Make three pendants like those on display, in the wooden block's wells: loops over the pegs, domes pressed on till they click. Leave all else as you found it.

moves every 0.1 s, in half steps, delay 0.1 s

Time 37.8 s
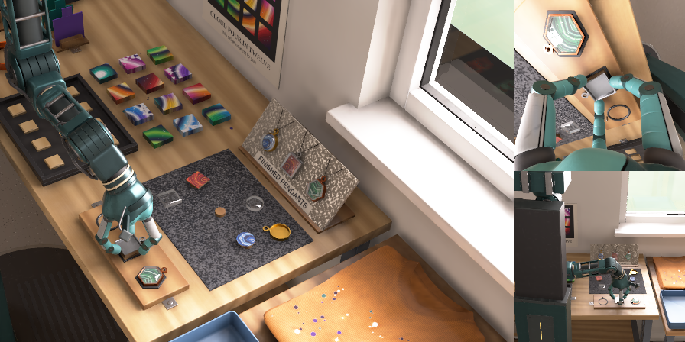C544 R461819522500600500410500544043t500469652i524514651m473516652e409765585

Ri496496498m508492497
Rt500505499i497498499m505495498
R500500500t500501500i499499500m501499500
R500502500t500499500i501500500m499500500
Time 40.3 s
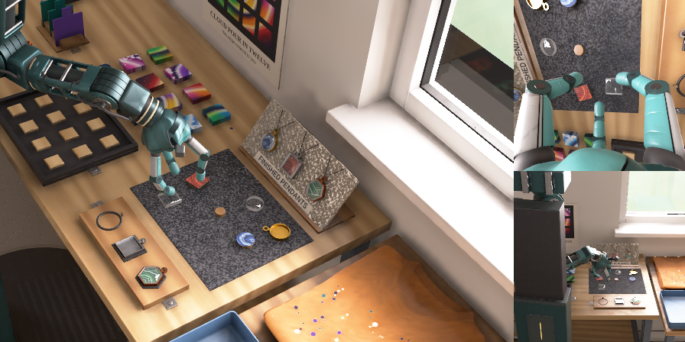C544 R487809564531595491405531500059t500462652i533519652m467519653e391763594

R539512562502482499500
R520512533502490499500
hold
hold
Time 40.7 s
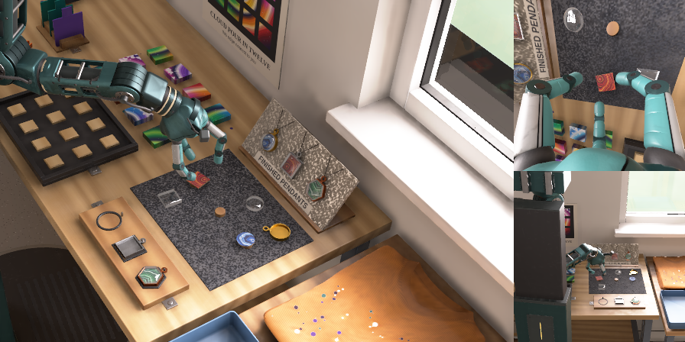C544 R492812573532595494405532492059t500462652i533519652m467519653e393764591

hold
hold
R502510499502500510500
R504520500502500521500
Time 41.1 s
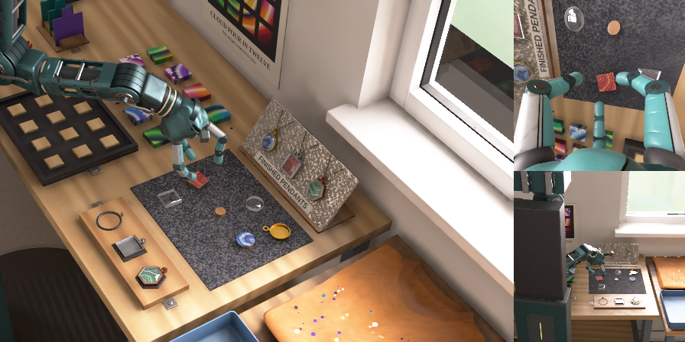C544 R492812573532595495405531492059t500462652i533519652m467519653e393764591

R506530500503500529500
R504536500505500533500
R504536498507500532500
R502532499505500528500
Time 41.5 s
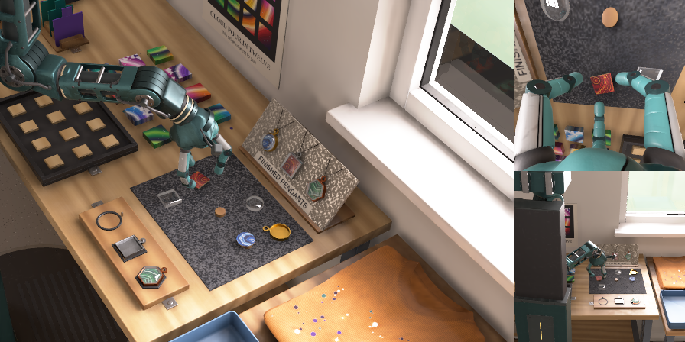C544 R493819573509600499401509492059t500462652i533519652m467519653e406765588

R502524499503500518500
R500516500501500508500
hold
hold
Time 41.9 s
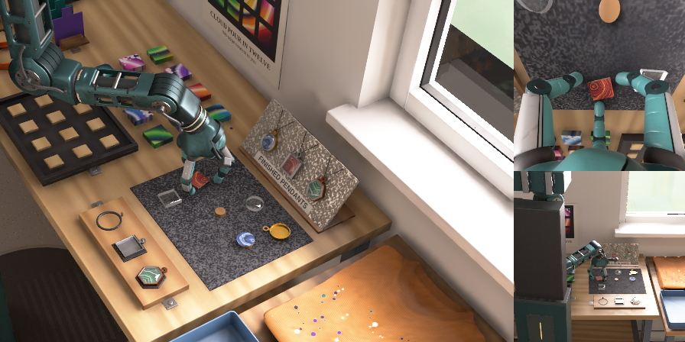C544 R493823573500600501400500493059t500462652i532519652m467519653e411765587

R500500500
hold
Rt500503500i498499500m503499500
Rt500508500i493496500m507496500
Rt500512500i490494500m510494500
Rt500512500i490494500m511494500
